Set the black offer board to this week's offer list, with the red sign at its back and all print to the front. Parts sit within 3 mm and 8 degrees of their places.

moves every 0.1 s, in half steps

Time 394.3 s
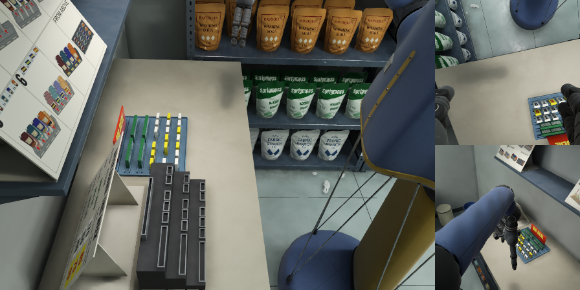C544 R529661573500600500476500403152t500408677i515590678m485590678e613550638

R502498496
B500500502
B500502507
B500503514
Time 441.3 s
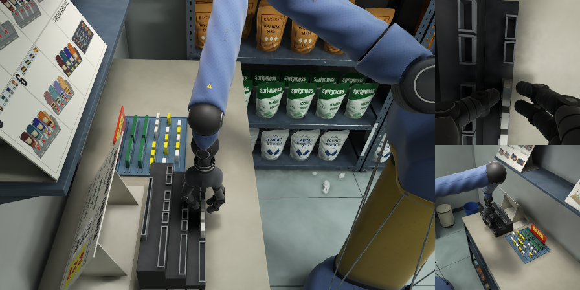C544 R497736427500600500600500503022t500477676i515522678m485522678e519578506

R503478500
R501456504
R492440513e525472524
R482434526e532466526
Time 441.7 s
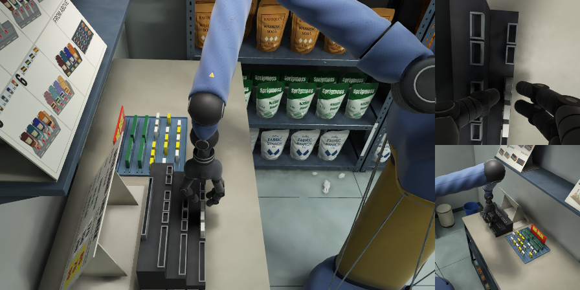C544 R495727429499600500600501503022t500477676i515522678m485522678e523574509

R466438548e538464531
R453446563e539460526
R442458576500502500500e536464521
R437470580e529472518
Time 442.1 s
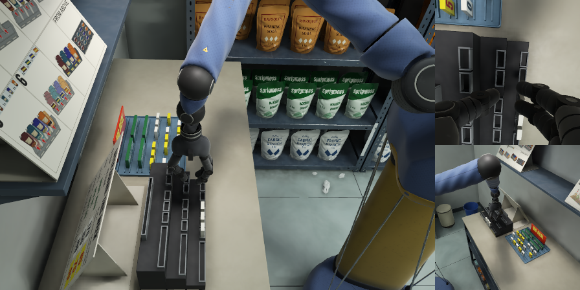C544 R485717442500600500600500502022t500477676i515522678m485522678e532564515

R436480581e521484514
R435486584e514490509
R435494584e506498505
R435500587e498506501
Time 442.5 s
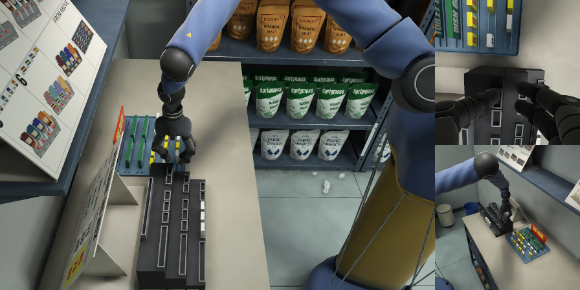C544 R471716460500600500600500502022t500477676i515522678m485522678e537561518

R437508583501502502500e490512497
R437516583e485518494
R440524580e478526491
R439530579501500502500e472532489
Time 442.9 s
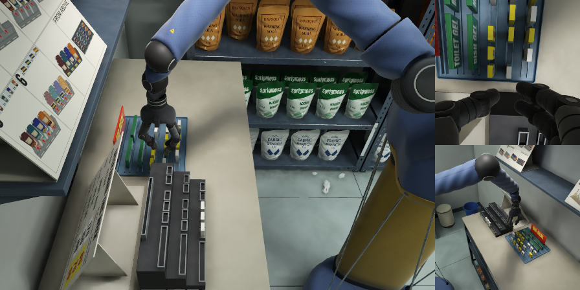C544 R458720478500600500600500501022t500477676i515522678m485522678e536563518

R444538572e466540488
R451548562
R468552544
R482552526
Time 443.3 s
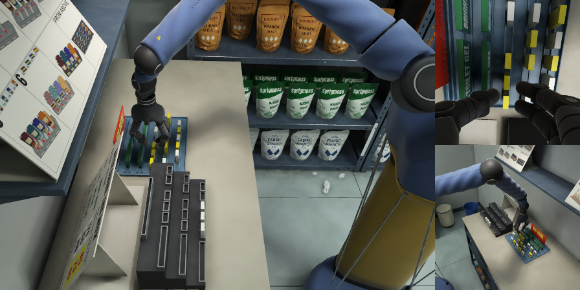C544 R448731490501600500600499501022t500477676i515522678m485522678e530570516

R493542510
R501530502
R503514498
hold
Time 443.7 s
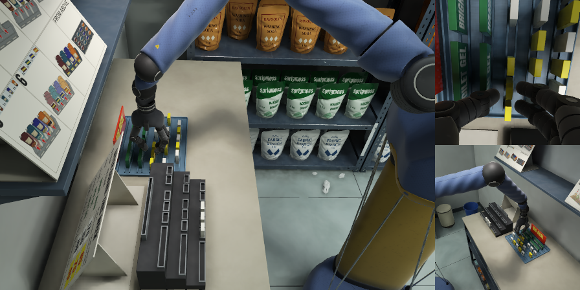C544 R448737490500600500600500501022t500477676i515522678m485522678e527574515

hold
hold
R504514499
R506528498
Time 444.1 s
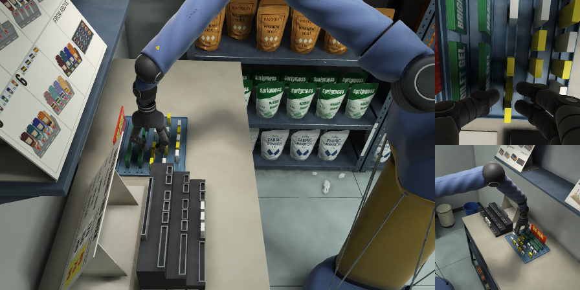C544 R448739491500600500600500501022t500477676i515522678m485522678e527574515

R505528496
R503518498
hold
R503500500
